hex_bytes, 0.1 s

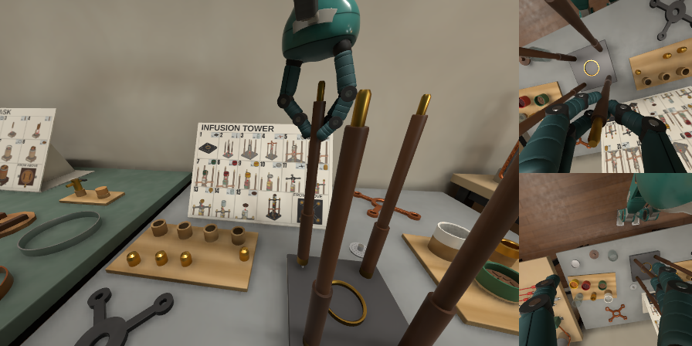R 329 -90 -37, 0 100 0, -96 1 27, 126, tips 0 -75 146, 12 74 147, -12 74 147. L 79 37 254, 6 99 -8, -88 10 47, 0, tips 0 10 144, 12 -14 147, -12 0 141. Base. Head 15 23. Camera 1074, 0 39 92, 100 0 0

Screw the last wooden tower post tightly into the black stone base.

8008008008008008000008008008008008008008008008007FF81081F800800800FFF800800800800800800800800800800800800800800
